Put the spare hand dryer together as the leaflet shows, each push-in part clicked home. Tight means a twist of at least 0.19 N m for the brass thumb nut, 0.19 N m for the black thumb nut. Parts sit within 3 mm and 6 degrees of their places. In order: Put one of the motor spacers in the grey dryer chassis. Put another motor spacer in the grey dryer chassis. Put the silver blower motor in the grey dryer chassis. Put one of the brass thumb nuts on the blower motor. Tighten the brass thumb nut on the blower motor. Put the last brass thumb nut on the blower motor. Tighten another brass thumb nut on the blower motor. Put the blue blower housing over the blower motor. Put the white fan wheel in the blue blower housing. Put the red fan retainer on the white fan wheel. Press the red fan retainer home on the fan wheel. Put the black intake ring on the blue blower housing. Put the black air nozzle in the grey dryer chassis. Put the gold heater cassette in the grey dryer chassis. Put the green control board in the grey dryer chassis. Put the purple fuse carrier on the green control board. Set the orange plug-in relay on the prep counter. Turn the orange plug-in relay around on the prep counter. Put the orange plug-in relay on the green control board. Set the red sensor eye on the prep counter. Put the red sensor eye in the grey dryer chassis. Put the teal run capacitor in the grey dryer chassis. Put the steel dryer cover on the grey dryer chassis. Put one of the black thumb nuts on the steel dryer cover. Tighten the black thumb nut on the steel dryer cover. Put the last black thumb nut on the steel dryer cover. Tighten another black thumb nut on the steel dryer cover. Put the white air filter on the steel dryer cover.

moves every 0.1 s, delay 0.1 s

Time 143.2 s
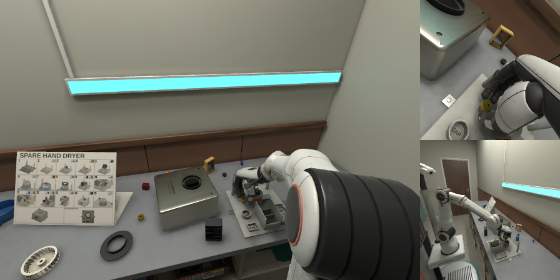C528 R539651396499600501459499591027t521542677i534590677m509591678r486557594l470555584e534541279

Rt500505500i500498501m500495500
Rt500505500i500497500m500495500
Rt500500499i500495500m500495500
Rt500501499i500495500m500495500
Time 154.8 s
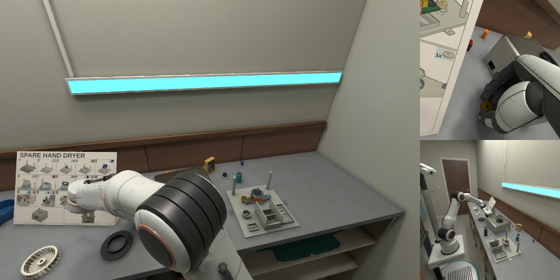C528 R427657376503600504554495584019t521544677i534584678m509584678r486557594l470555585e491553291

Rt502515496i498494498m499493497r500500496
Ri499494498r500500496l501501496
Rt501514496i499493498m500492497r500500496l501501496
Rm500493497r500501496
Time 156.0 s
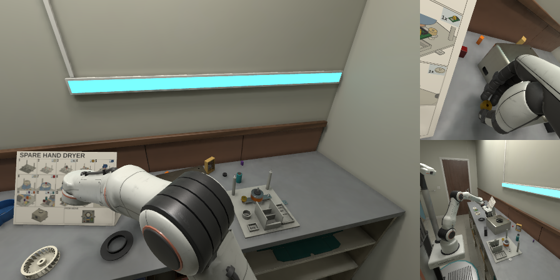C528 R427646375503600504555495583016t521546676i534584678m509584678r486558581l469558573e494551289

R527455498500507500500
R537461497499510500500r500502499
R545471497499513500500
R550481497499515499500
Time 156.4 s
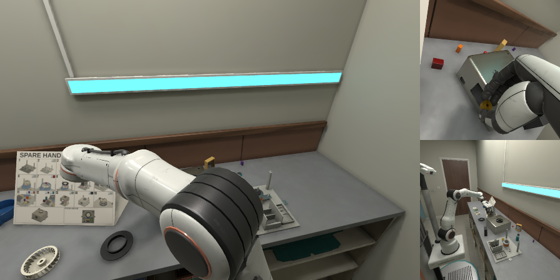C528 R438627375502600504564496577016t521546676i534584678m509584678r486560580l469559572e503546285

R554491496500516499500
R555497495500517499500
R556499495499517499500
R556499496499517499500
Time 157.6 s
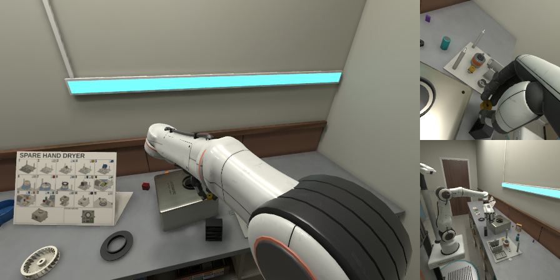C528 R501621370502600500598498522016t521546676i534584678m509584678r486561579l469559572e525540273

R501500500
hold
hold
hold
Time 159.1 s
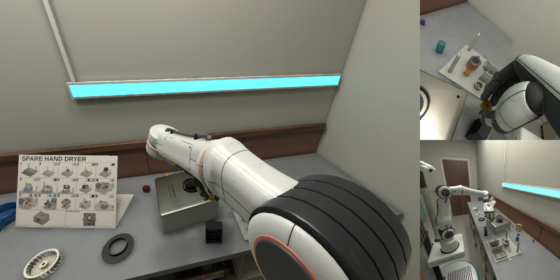C528 R502621370504600500598496521016t521546676i534584678m509584678r486561579l469559572e525540273

R501477499e500480500
R501479499e500480500
R501481499e500480501
R501479499e500480501
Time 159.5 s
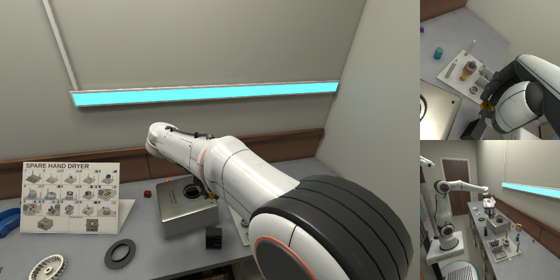C528 R502620370504600500598496521016t521546676i534584678m509584678r486561579l469559572e525540273

R501480500e500480501
R501480500e500480501
R501480499e500480501
R501479499e500479500
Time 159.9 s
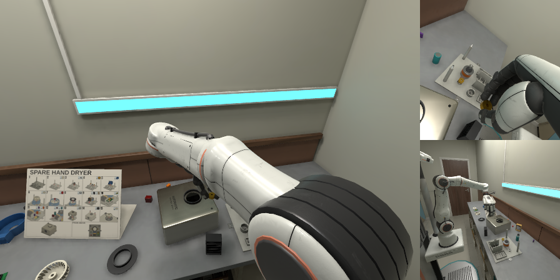C528 R502620370504600500598496521016t521546676i534584678m509584678r486561579l469559572e525540273

R501483499e499479501
R501491500e499485502
hold
hold
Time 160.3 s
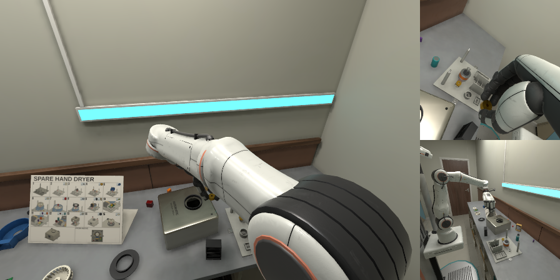C528 R502622370504600500598496521016t521546676i534584678m509584678r486561579l469559572e525540273

hold
R501498499
hold
R502494500500501500500
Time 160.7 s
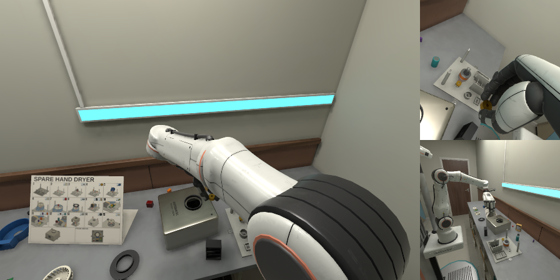C528 R502622370504600500598496521016t521546676i534584678m509584678r486561579l469559572e525540273

R505483502500502500500
R514483506500504500500
R528500513500509500500
R538517518500513500500
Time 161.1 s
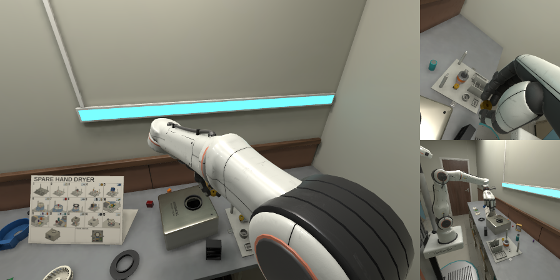C528 R506617372504600501599496516016t521546676i534584678m509584678r486561579l469559572e525540275

R541526520500513500500
R541529519500513500500
R540531518500513499500
R540531519500514499500
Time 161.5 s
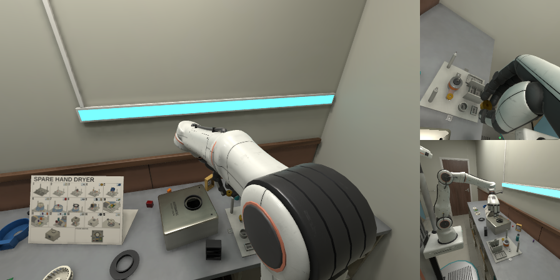C528 R521627379503600499600497498016t521546676i534584678m509584678r486561579l469559572e524541282

R541531519501514499500
R541530519501513499500
R540530518501513499500
R540530519501513499500
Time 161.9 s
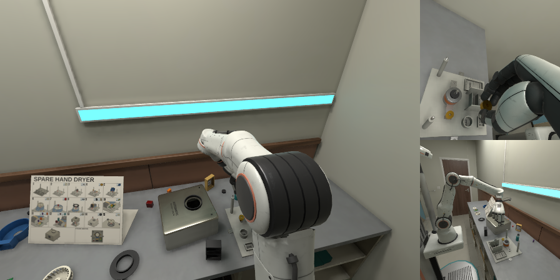C528 R539641388503600498597496477016t521546676i534584678m509584678r486561579l469559572e524546296

R539530519501513499500
R539530518501513499500
R539531518501513499500
R534534516501511499500
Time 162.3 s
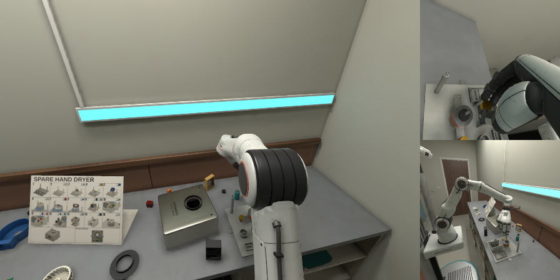C528 R559657397503600497589496455016t521546676i534584678m509584678r486561579l469559572e529556316

R526539512501508499500
R516538507501505499500
R507529502
R501517499
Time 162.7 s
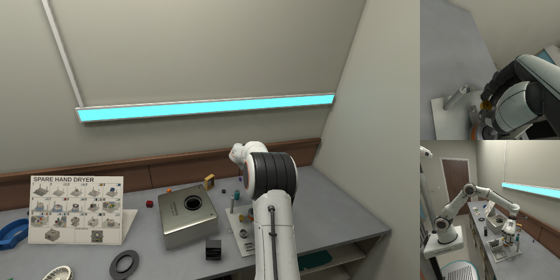C528 R569674402503600496584495445016t521546676i534584678m509584678r486561579l469559572e533565326

R499506499501500500500
R499501499
hold
R500499499
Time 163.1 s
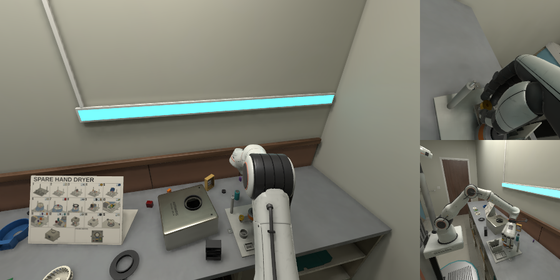C528 R569677402504600497584495445016t521546676i534584678m509584678r486561579l469559572e533566327

hold
hold
R499498499
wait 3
R502505498
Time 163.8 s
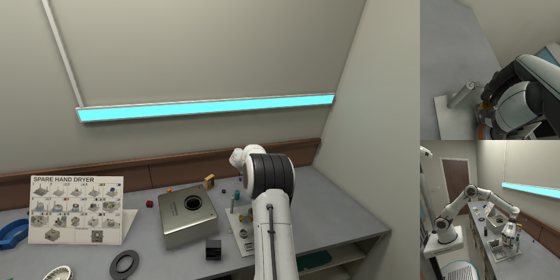C528 R569677402504600497584495445016t521546676i534584678m509584678r486561579l469559572e533565327

R503509498
R502509498
R501507499
R500507499
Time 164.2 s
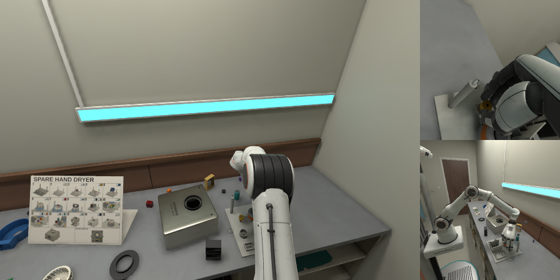C528 R569680402503600497584495445016t521546676i534584678m509584678r486561579l469559572e533566328

R500507499
R500504499
hold
hold
R500502499499506500500
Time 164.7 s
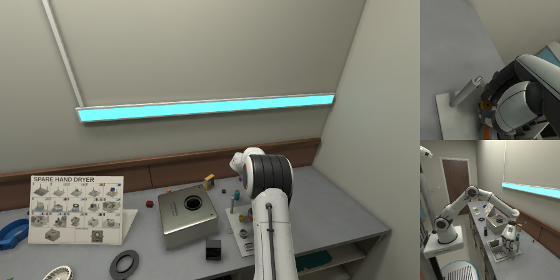C528 R569682402504600497584495445016t521546676i534584678m509584677r486561579l469559572e533567329

R500502499500513500500
R500502499500516500500
R500502499500517500500
R501502499500518500500
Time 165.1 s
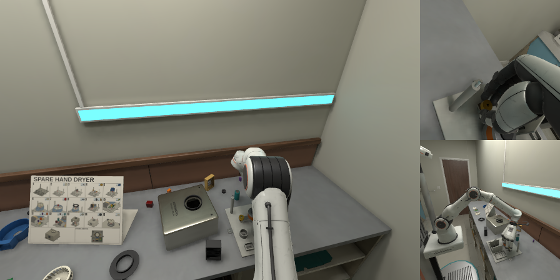C528 R569682402503600497574495433016t521546676i534584678m509584678r486561579l469559572e534571332

R501501499500518501500
R501501499500519501500
R500501499500519500500t503513497i498493498m500492497
R500501499500518500500
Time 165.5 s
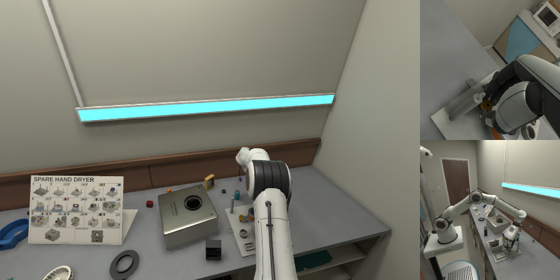C528 R569682402502600496550495413016t520546676i534583678m509584678r486561579l469559572e538579338

R501501499500517501500
R501501499500515501500
R500501499500512500500
R500501499500507500500
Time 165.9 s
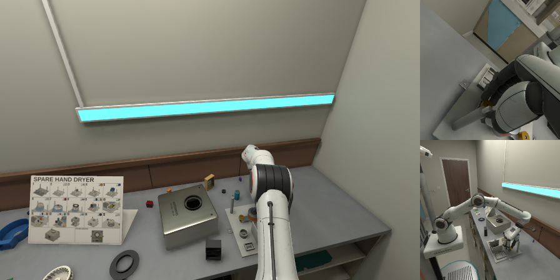C528 R570682402501600495530495405016t521546676i533583678m509584678r486561579l469559572e541583340

hold
hold
Rt503511497i499495498m499494497
Rt501504499i500498499m500498499
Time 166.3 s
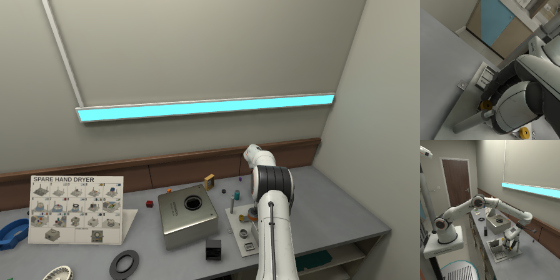C528 R570682402501600495524495403016t521546676i533583678m509584678r486561579l469559572e542584340

Rt500499500i500501500m500501500
Rt500499500i500501500m500501500
Rt500498500i500502500m500502500
Rt500498500i500502500m500502500
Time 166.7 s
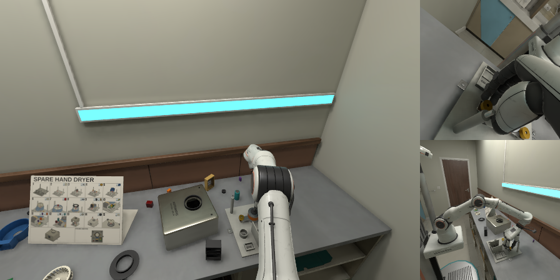C528 R570682402500600495524495403019t521544677i533585678m509585678r486561579l469559572e542584340

Rt500495500i500506500m500507500r500499502l500499502
R500499499t501497500m500506500r500500505
Rt501499500i500504500r500499506l501497507
Rr500495506l501499504
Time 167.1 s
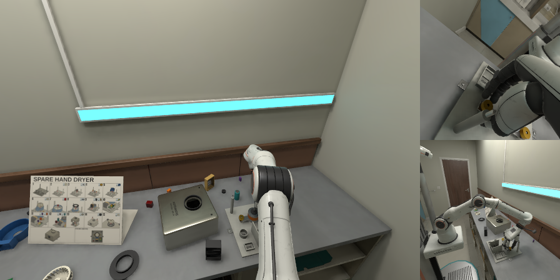C528 R570683402500600495524495403030t521540677i533591678m509592678r486561583l468558574e542584340

Rr500496506l501498507
R499499498500494500500r500499506l501499506
R499499497501488501500r500501505l501499505
R499499497502484501500r500500503
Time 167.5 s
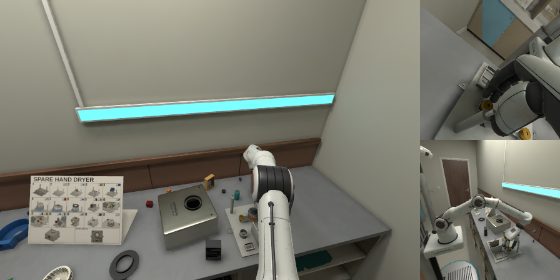C528 R569683402500600495530496405030t521541677i533591678m509592678r486557591l470556583e541582339

R500499497502482500500
R499500496502482500500r500500501
R498500496502483500500
R499499497501484500500
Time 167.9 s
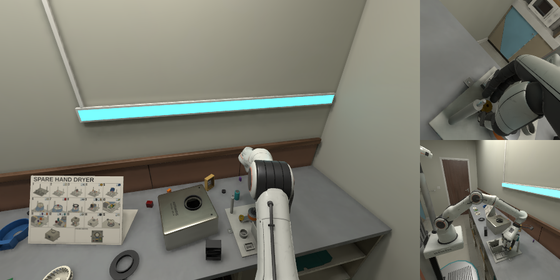C528 R569683401500600499555499416030t521541677i533592678m509592678r486557594l470555584e537573334

R500498497501488500500
R502499496501494500500
R505499495
R506499498500500500500
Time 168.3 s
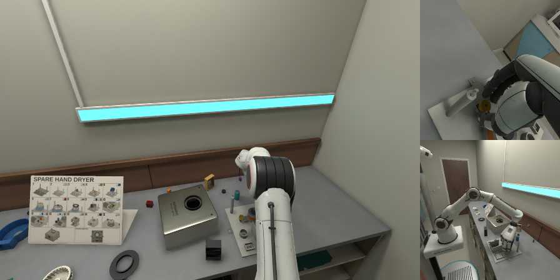C528 R570683400500600500567500425032t521539677i533592678m509592678r486557594l470555584e536570331

R506500501t500504499
R507500502t501506499
R507500501
R508499500t503508499
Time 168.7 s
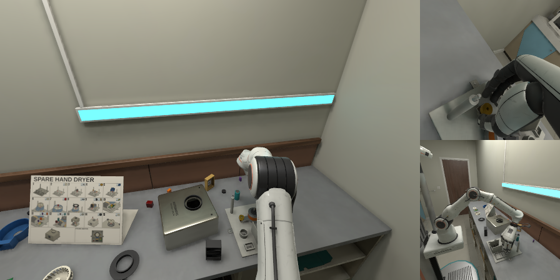C528 R572683401500600500567500425034t519536677i533592678m509592678r486557594l470555584e537571331

R508499499
R508499498t503510498
R508499497t502512498
R508499496
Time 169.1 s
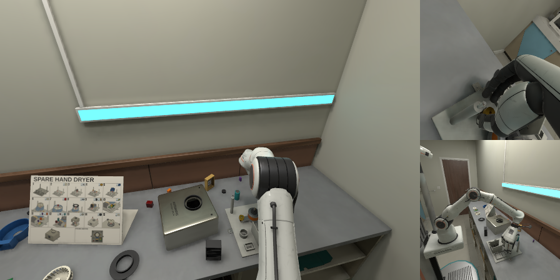C528 R574683401500600500567500425035t522536678i533592678m509592678r486557594l470555584e538571331

R507499494t498512497
R505500493
R504499493t495506498
R503499493
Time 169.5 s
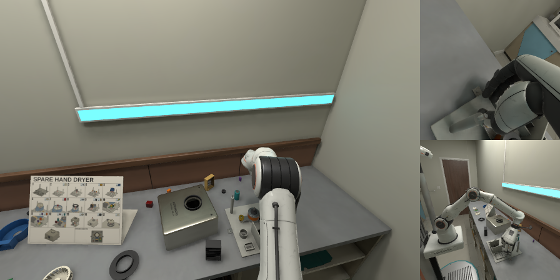C528 R577683400500600500567500425024t525546675i533592678m509592678r486557594l470555584e539570331

R502499493t494500500
R501500492t494498501
R500500492t494496501
R498500492t495495501
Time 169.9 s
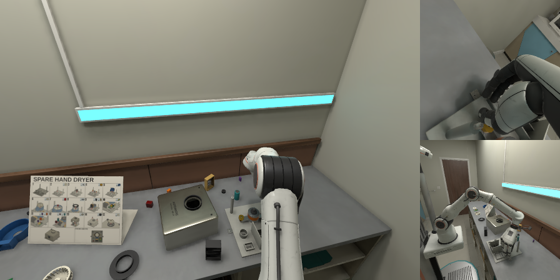C528 R579683398500600500566500425023t523548675i533592678m509592678r486557594l470555584e540569329

R497500492t495494501
R496500492t495493501
R495500493t494492501
R493500494t494491501
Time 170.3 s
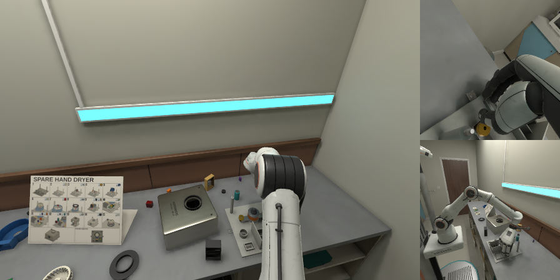C528 R578683395500600500566500425024t522546676i533592678m509592678r486557594l470555584e540567328

R492500495
R492500496t495489502
R492500497t497488502
R492500498t499487502
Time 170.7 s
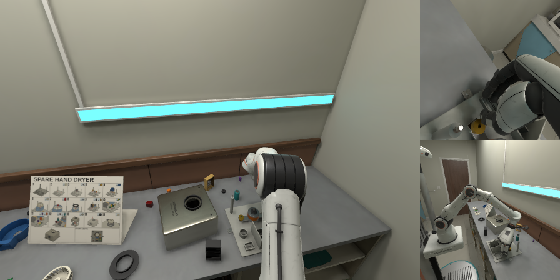C528 R576683393500600500566500425025t518546675i533592678m509592678r486557594l470555584e538565326

R492499499t500487502
R493495499t502487502
R493490500t503489502
R496486506t504493502
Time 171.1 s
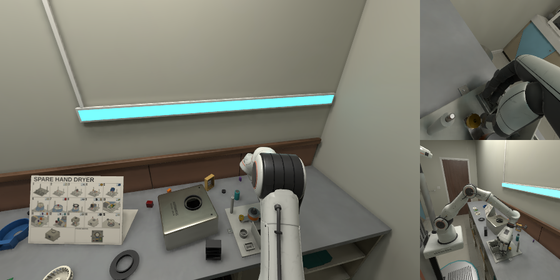C528 R573682392500600500567500425034t517536677i533592678m509593678r486557594l470555584e537564325

R498486512t504498501
R496492515t503502500
R493498513t501507499
R494500507t500508498
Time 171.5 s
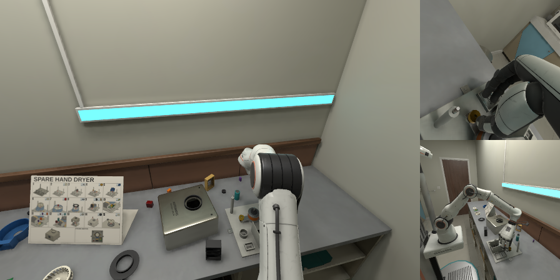C528 R571677396500600500566500425038t521532678i533592678m509592678r486557594l470555584e537565327

R498499502t500506499
hold
hold
R499505501
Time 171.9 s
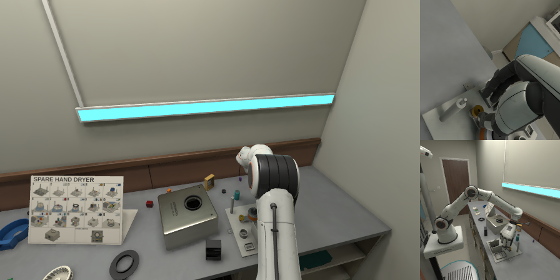C528 R570677399500600500566500425030t521540677i533592678m509592678r486557594l470555584e536567328

R498510503
R500513502
R504511499
R506507499
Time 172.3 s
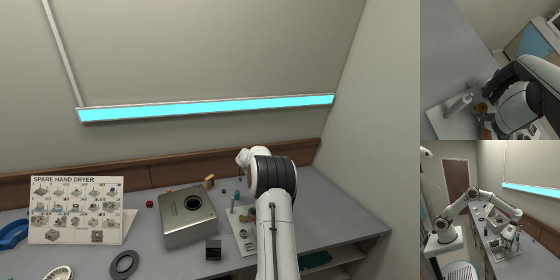C528 R570682400500600500566500425033t521538677i533592678m509592678r486557594l470555584e537569330

R506502501t501505499
R507500501t502506499
R507500501t503507499
R508499500t503509498
